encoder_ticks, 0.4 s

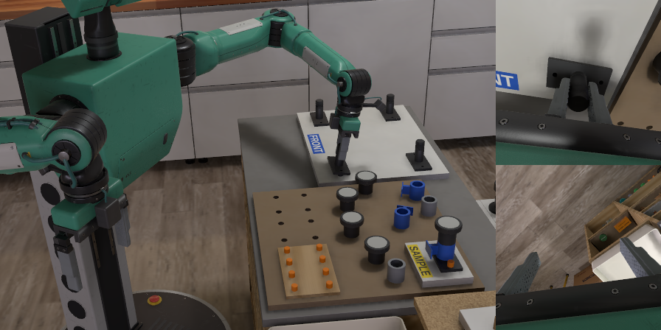R joints 7 110 7 110 114 -96 21, 424 -511 331, 0 0 -100, 0 100 0, 110. L joints 85 76 -95 110 -87 84 65, 476 422 68, -12 -9 -99, 53 -85 1, 24. Torso joints 548. Base. Camera 1037 -1128 942, -42 77 -48, 89 46 -5
2133,3303,2127,3294,3346,951,2285,110,3013,2908,966,3299,1062,3003,2793,24,548,0,0,2048

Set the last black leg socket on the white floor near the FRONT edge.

2133,3303,2127,3294,3346,951,2284,110,3009,2903,965,3298,1060,3001,2796,14,548,0,0,2048
